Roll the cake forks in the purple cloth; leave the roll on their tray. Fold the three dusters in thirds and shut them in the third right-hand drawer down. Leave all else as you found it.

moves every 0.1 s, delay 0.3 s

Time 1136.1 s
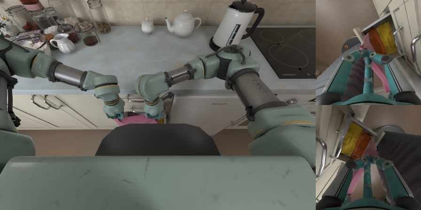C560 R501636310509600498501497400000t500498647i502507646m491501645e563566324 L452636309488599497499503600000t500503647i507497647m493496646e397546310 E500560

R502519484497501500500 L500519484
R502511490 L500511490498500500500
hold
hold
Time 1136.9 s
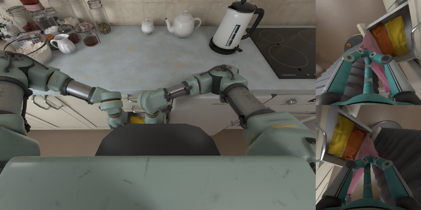C560 R501648302509599492500492400000t500498647i502507646m491501645e563576321 L452648301488599492498508600000t500503647i507497647m493496646e398555309 E500560

hold
hold
R501503499 L500503499
R501506499 L501506499
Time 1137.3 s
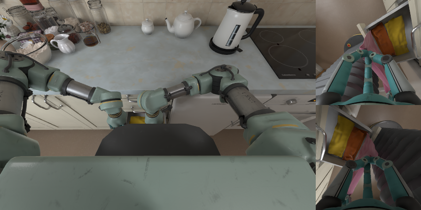C560 R501648302509599492500492400000t500498647i502507646m491501645e563576321 L452648301488599492498508600000t500503647i507497647m493496646e398555309 E500560

R501511499499500501500 L501511500
R502514501 L501514501
R502514505501500501500 L501514505501501501500
R502512510502500500500 L501512510502501501500
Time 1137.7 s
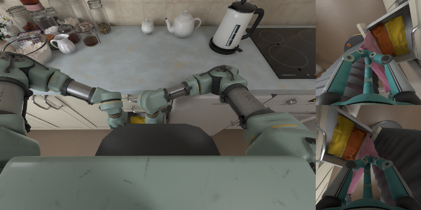C560 R501649302509599492500492400000t500498647i502507646m491501645e563578320 L452649301488599491498508600000t500503647i507497647m493496646e399557310 E500560

R501509513504500500500 L500510513503501501500
R501509514504500500500 L500509514503501501500
R501510513504500500500 L500510513503501501500
R501511512504500500500 L500511513504501501500
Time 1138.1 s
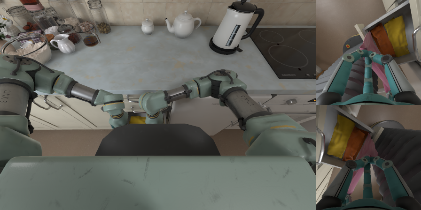C560 R501654304509599492501492400000t500498647i502507646m491501645e564581319 L452654304488599493499507600000t500503647i507497647m493496646e400559310 E500560

R501511512504500500500 L500511512504501500500
R501511512504500500500 L500511512505501500500
R502511512505500500500 L500511512504501500500
R502512511505500500500 L500513511504501501500
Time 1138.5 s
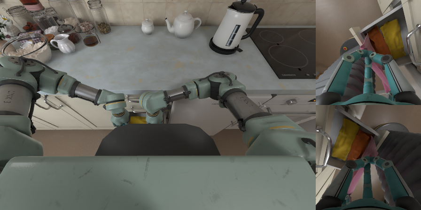C560 R501658310509600498501497400000t500498647i502507646m491501645e564583318 L452658309487599497499502600000t500503647i507497647m493496646e401561310 E500560

R502513510505499500500 L500514510504500501500
R501514509504499500500e501514493 L500514510504500501500e506508502
R501514509504500500500 L500514510504501500500e507508502
R501514508504500500500 L500514509504501500500
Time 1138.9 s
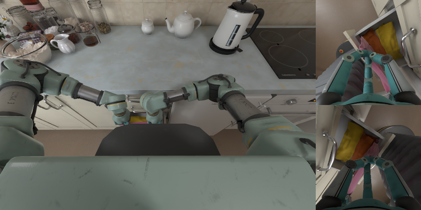C560 R501662314509600503501503400000t500498647i502507646m491501645e564586317 L452662314487599502500498600000t500503647i507497647m493496646e402564310 E500560

R501514509505500500500 L500515508504501500500
R501515508 L500515507504501501500
R501516507504500500500 L500515507505501501500
R501516506504500500500 L500516506504501501500
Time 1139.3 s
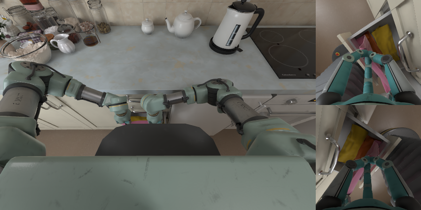C560 R501667318509599507502507400000t500498647i502507646m491501645e563589315 L452667317488599507500493600000t500503647i507497647m493496646e403566310 E500560

R501516505504500501500 L500517505504501500500
R501516503504500501500 L500516503
R502514501 L500514501502500500500
R502511499 L500511500
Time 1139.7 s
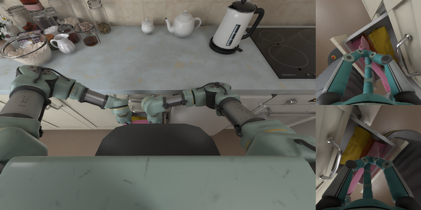C560 R501673320509599512502512401000t500498647i502507646m491501645e563593312 L452673320487599512501488599000t500503647i507497647m494496646e405571310 E500560

hold
hold
R501500499
hold
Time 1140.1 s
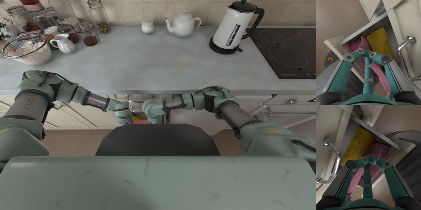C560 R501677321508599514502514401000t500498647i502507646m491501645e563596311 L452677321488598513501487599000t500503647i507497647m493496646e406574309 E500560

hold
hold
hold
hold
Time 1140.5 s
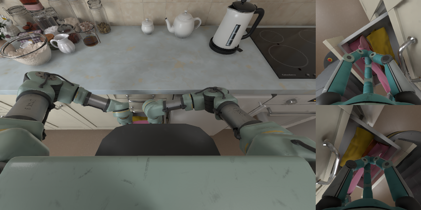C560 R501677321508599514502514401000t500498647i502507646m491501645e563596311 L452677321488598513501487599000t500503647i507497647m493496646e406574309 E500560

R501502500 L500500499
R501504501 L500501499501501501500
R501505503
R501505503501500499500 L500502499
R501505504
R501505503
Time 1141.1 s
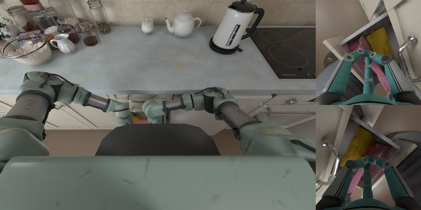C560 R501678322508599514502514401000t500498647i502507646m491501645e562596310 L452677321488598514501486599000t500503647i507497647m493496646e406574309 E500560

R501505503 L499501498501500500500
R501505503501500500500
R501504502 L499501498
hold
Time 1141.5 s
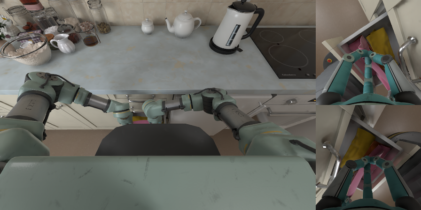C560 R501680323509599515502514401000t500498647i502507646m491501645e561597310 L452678321488598515501486599000t500503647i507497647m493496646e406575309 E500560

L500500499
hold
hold
hold
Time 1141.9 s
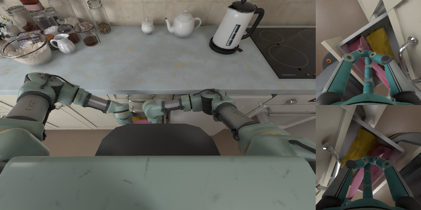C560 R501681324509598515502515401000t500498647i502507646m491501645e561597310 L452678321488598515501485599000t500503647i507497647m493496646e405575309 E500560

hold
R502498499
R502495500501500500500 L500499499500501501500
R502492501502500500500 L501498499
R502490502503500500500 L501497500
R502489502503500500500 L501497499
R502488503503500500500 L500497500
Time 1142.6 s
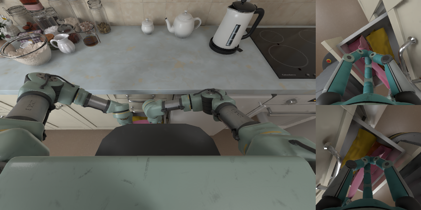C560 R501679325509598517503516401000t500498647i502507646m491501645e561597310 L452678321488598516502485599000t500503647i507497647m493496646e406575309 E500560

R502488503503500500500 L501497499
R502489503503500500500 L501496500501500501500
R502490505504500500500
R502491506504500500500 L501497500
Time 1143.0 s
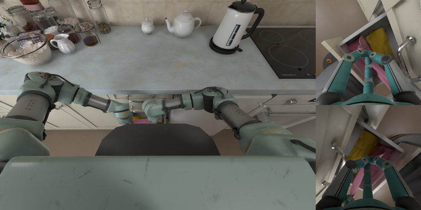C560 R501676326508598519503519402000t500498647i502507646m491501645e562595311 L452677321488598516502485599000t500503647i507497647m493496646e406574309 E500560

R502491507504500500500 L500498500501500501500
R502492508504500500500 L500498500
R502497506504500500500 L500500499
R502504504 L500501499
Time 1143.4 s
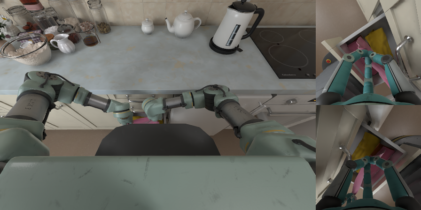C560 R501673328508597523503523403000t500498647i502507646m491501645e563593312 L453676322487598517502483599000t500503647i507497647m493496646e406574309 E500560

R502509502502500500500 L500503498
R502511501 L499503498
R502511500 L499503498500501500500
R502511498501500500500 L499503498
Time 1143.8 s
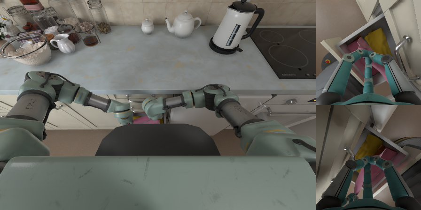C560 R501674330508596527503527404000t500498647i502507646m491501645e562594312 L453676322487598517501483598000t500503647i507497647m493496646e406574309 E500560

R501509498
R501507497 L499502498500500501500
hold
hold
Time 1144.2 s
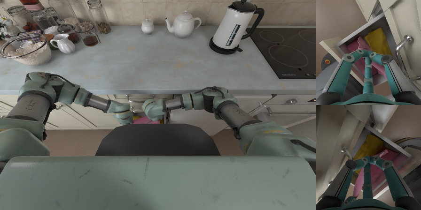C560 R501677330508596527503527404000t500498647i502507646m491501645e562596311 L453677322488598517502483598000t500503647i507497647m493496646e406575309 E500560

R502500499
hold
hold
hold
